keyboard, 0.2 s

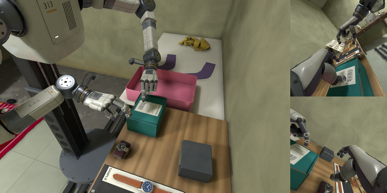R -90 473 419, 55 81 -21, 75 -59 -31, 70, tips 15 4 125, 24 89 125, 7 89 125, -10 41 66, -21 39 60. L 0 507 562, -7 82 -57, 10 57 82, 36, tips 14 -10 125, 15 -80 126, 6 -43 75, -10 -40 66, -21 -39 60. Base. Camera 1443, 0 66 75, 100 -1 0

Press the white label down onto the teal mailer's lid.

R> x1 L> d21 r27 w27 z5 thumb 1 -1 0
